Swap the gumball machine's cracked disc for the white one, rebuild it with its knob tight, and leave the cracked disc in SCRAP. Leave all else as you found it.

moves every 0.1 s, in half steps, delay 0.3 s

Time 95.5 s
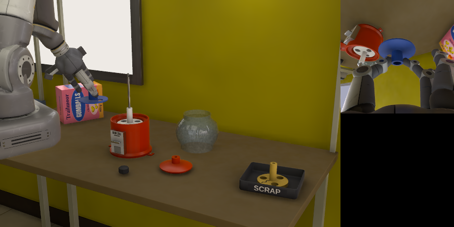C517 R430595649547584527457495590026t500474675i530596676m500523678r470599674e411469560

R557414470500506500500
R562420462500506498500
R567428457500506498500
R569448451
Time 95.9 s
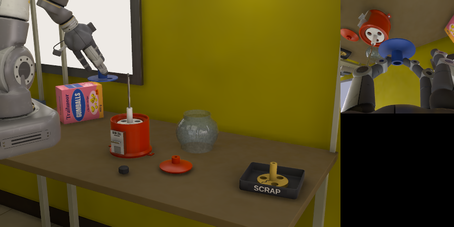C517 R441575643548584525461495592026t500474675i530595677m500523678r470596676e410462544

R568470449498504500500
R557498453
R542522461
R526536475500502498500
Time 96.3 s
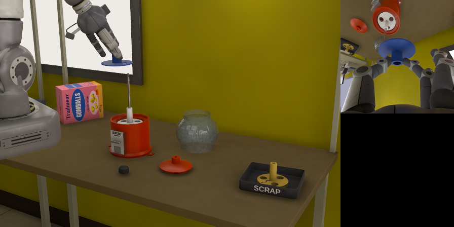C517 R456563632549584523464496593026t500474675i530595677m500523678r470595676e407458531

R510544489
R502560498
R500574500
R500582500
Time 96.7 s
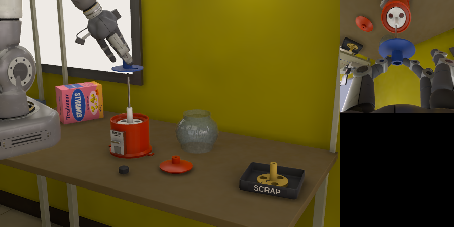C517 R463570626550584523465496593026t500474675i530595677m500523678r470595676e408458530

R498582498
R498574500
R498562500
R500546500
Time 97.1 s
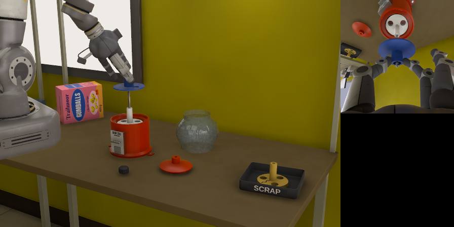C517 R463588626550584522465496594026t500474675i530595677m500523678r470595676e413461541

R500530500
R500516498
hold
hold
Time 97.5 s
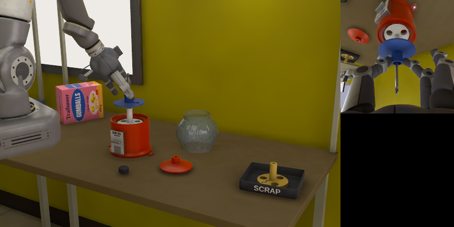C517 R463599627550584522465496594026t500474675i530595677m500523678r470595676e417464549

hold
R500500500
R500502498
R500506498
R500510500
